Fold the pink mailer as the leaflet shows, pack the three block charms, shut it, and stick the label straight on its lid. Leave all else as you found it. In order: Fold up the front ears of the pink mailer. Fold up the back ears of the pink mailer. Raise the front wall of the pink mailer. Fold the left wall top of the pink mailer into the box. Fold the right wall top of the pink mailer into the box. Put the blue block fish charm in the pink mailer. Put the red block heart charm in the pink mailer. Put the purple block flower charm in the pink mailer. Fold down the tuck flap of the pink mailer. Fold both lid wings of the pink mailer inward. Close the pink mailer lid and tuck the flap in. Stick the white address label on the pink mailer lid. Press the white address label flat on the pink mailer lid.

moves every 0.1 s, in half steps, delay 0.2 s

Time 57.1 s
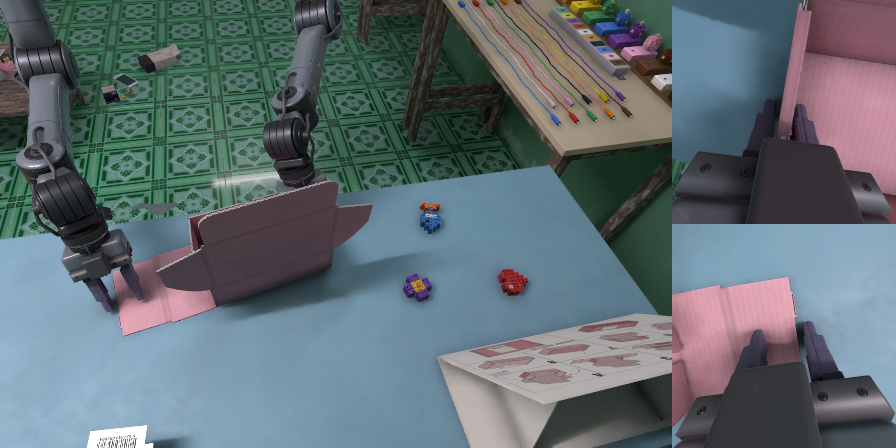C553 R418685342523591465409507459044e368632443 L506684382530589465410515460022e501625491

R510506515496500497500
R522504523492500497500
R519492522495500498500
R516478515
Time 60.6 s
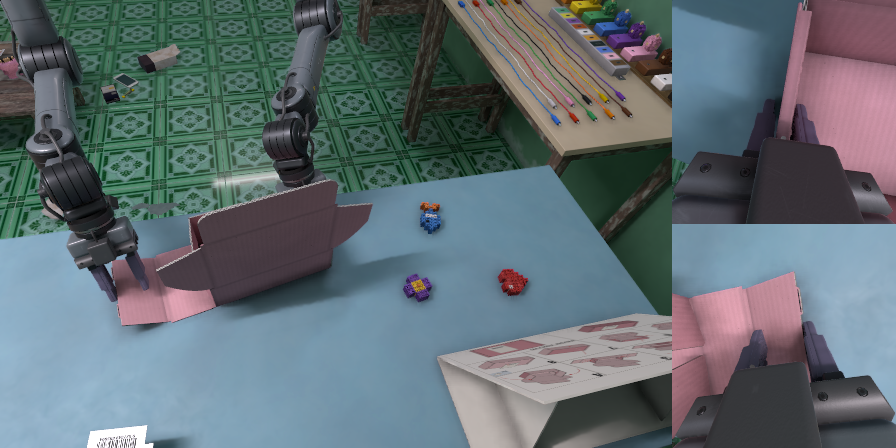C553 R425676346524589461409507459044e368633447 L506684382531589466410516460022e501625491

R511496510500500500496
R503500505
R500502504500498500496
hold
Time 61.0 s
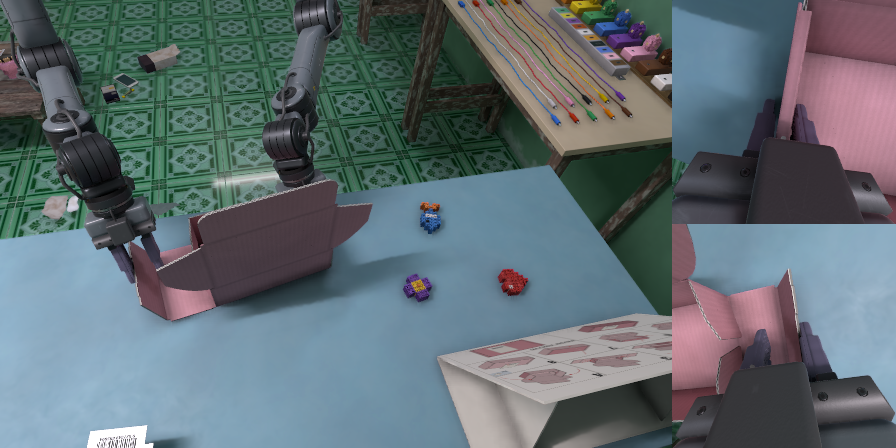C553 R431671349524589461409507459036e368633445 L506684382531589466410516460022e501625491

R497502504502500499496
hold
R497502504500500500496
hold
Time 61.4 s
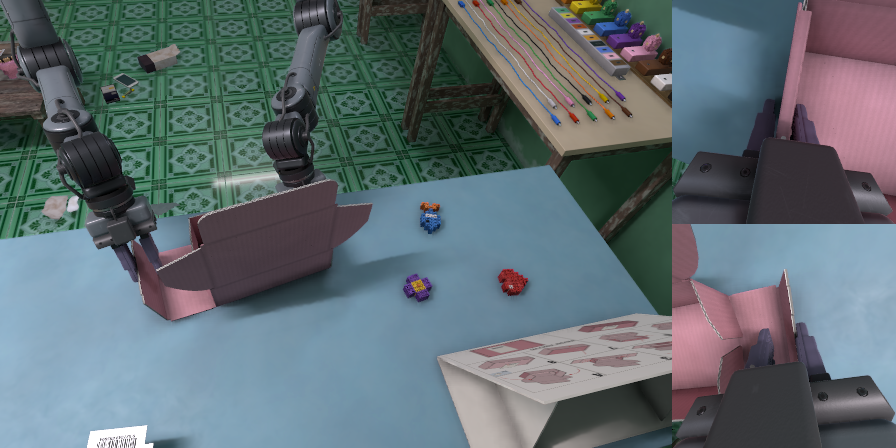C553 R431671349524589462409507459028e369633446 L506684382531589466410516460022e501625491

R497502504500500500496
hold
R497502504500500500496
hold
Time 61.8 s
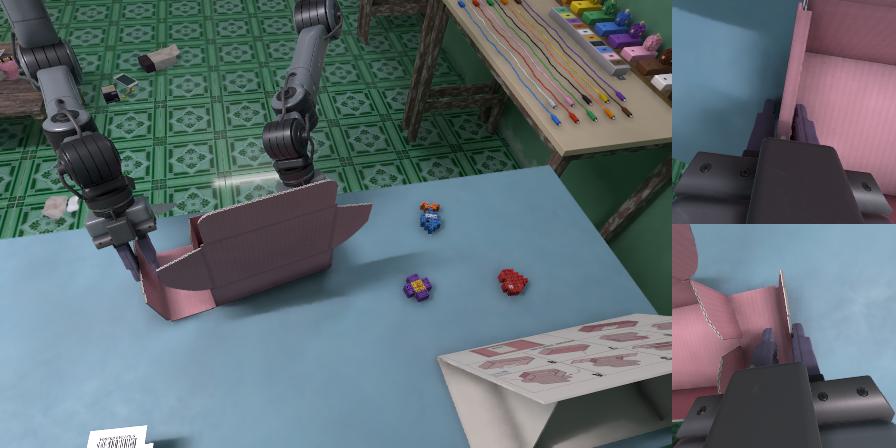C553 R431671349524589461409507459021e368633446 L506684382531589466410516460022e501625491

R497502504500500500496
hold
R497502504500500500497
hold
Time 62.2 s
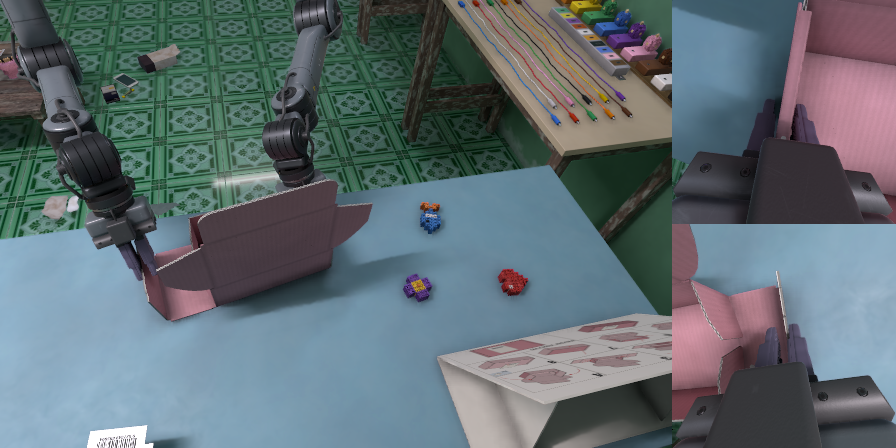C553 R431671349524589461409507459013e368633446 L506684382531589466410516460022e501625491

R497502504500498500497
hold
R498502505500500500497
hold
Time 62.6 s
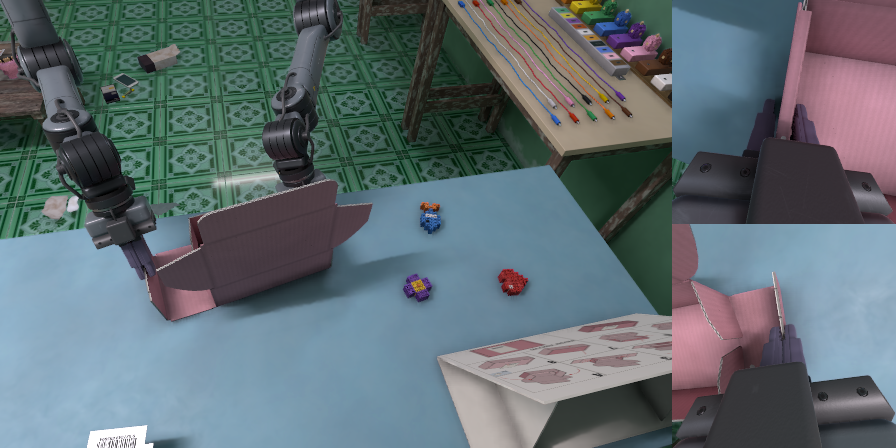C553 R431670349525589461409507458004e369633446 L506684382531589466410516460022e501625491

hold
hold
R501482506
R506454508500498500506
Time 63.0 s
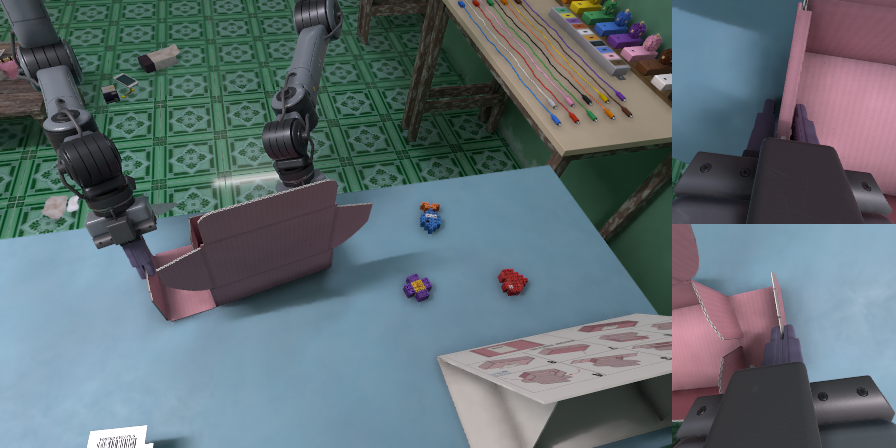C553 R431670349524589461409507459002e368633446 L506684382531589466410516460022e501625491

R522436514
R536432520
R553440528
R571450537503496496513
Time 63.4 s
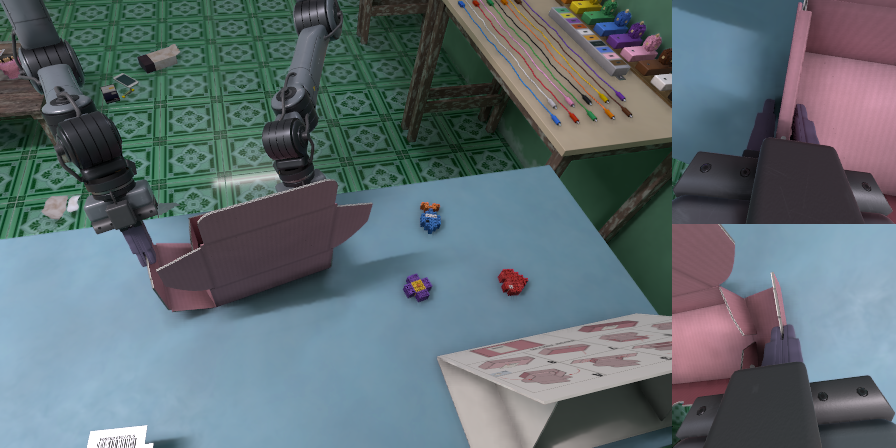C553 R435658350523589461409505460002e368632442 L506684382531589466410515460024e501625491

R562468533
R522490514502500495515
R467502491497500493500
R425502473491500491500
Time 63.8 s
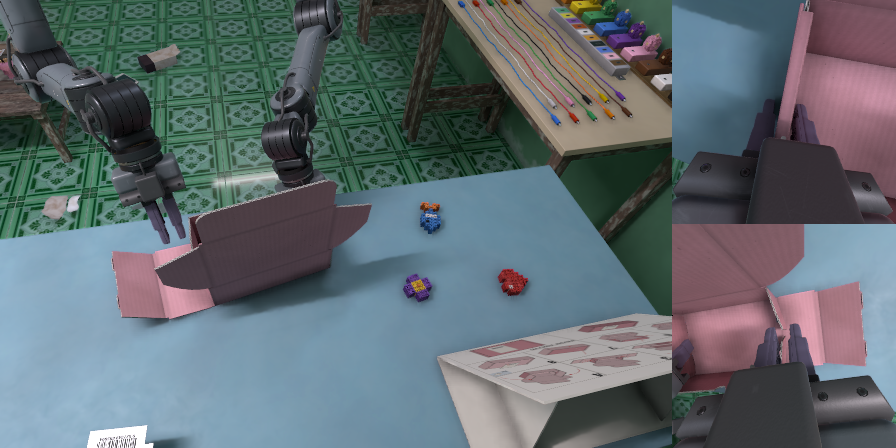C553 R446651355524589461409506459029e371631437 L506684382532589466410516459023e501625490

R406504465489502492500
R401508460490502494500
R405514463494500496500
R413516466
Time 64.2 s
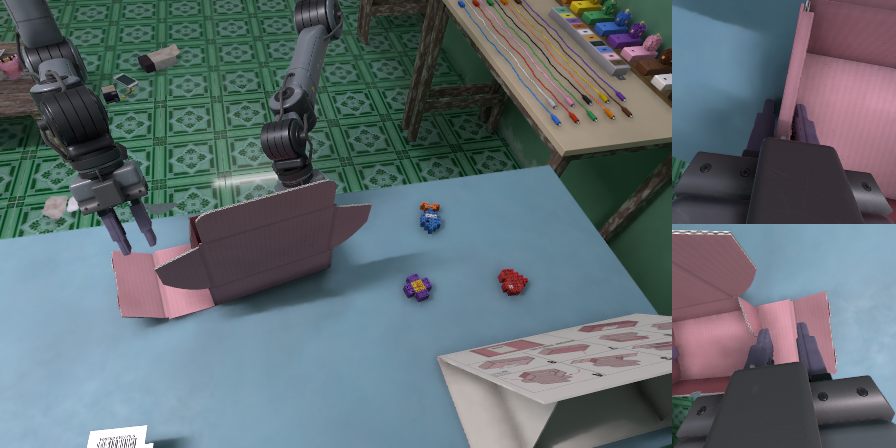C553 R428652347529584455409509459030e373633449 L506684382532588466410516459023e502625490

R443514478
R477506493
hold
hold
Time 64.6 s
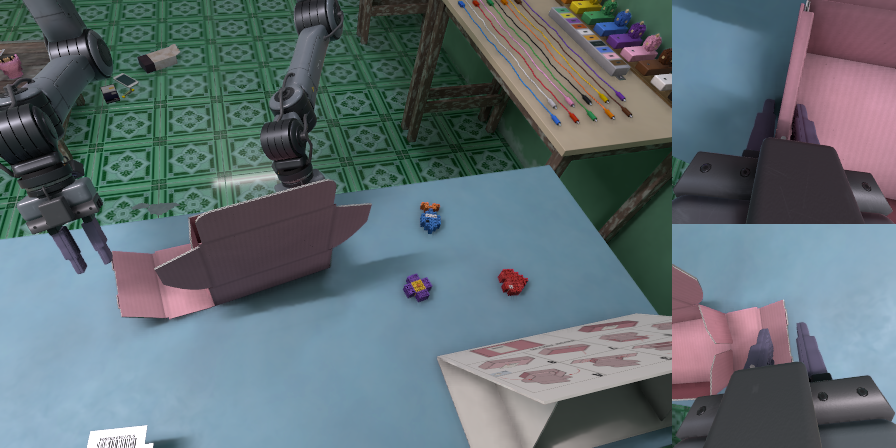C553 R416654342530584454410509458030e381632453 L506684382532588466410516459023e502625490

R501538506504502505515
R504574509510502506500
R503588512512500507500
R506588513512500507500e465500483
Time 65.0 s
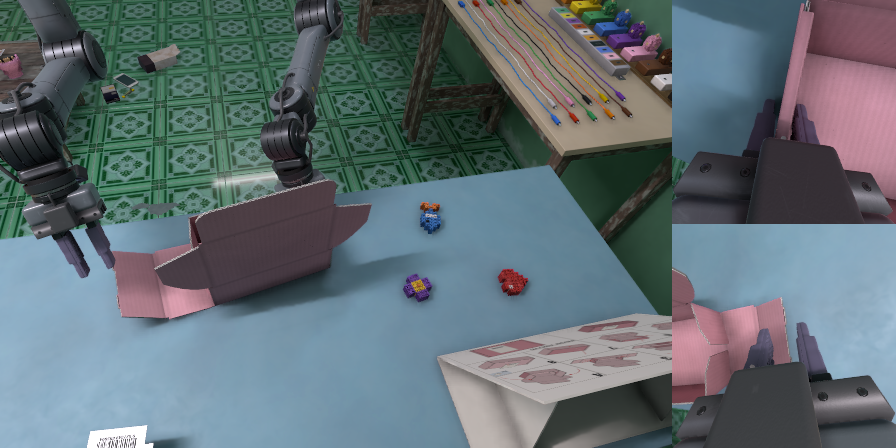C553 R417662342527586457409508459031e376633451 L506684382532588466410516459023e502625490

R500592509
R495588504
R510544511
R528488518500500500496
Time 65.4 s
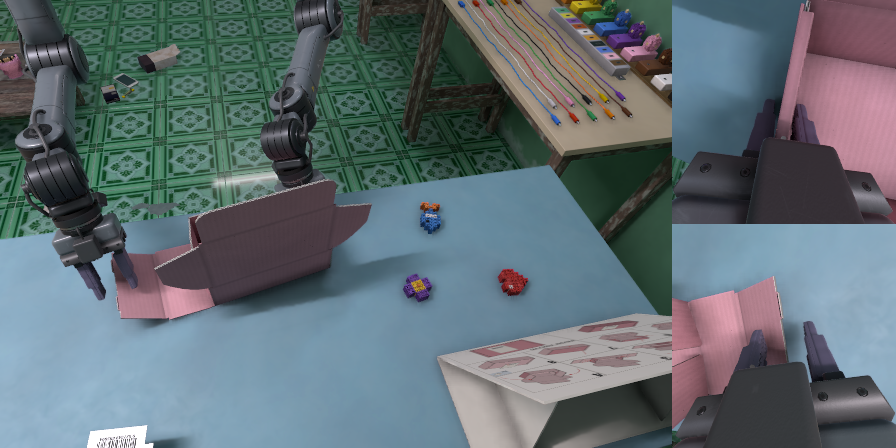C553 R418681343524589461409507460045e370633449 L506684382532588466410516459023e502624490

R545448525
R550436527
R542456522
R525482515
